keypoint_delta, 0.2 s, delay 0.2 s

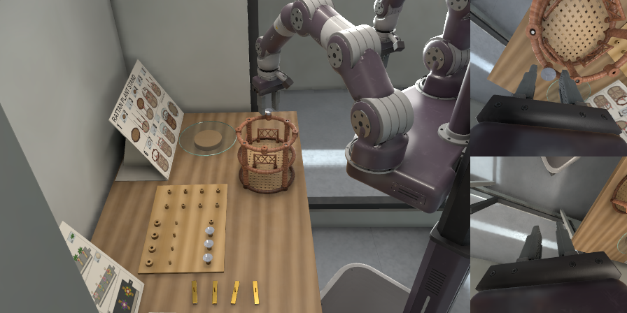R 430 701 1261, -1 100 0, -88 -1 -47, 29. L 72 788 1209, 0 100 0, -87 0 -49, 42. Base. Camera 1010, -3 63 77, 100 5 0

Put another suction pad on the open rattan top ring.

R500500500501500500501500500 L468460460501500500501500500 B500500500
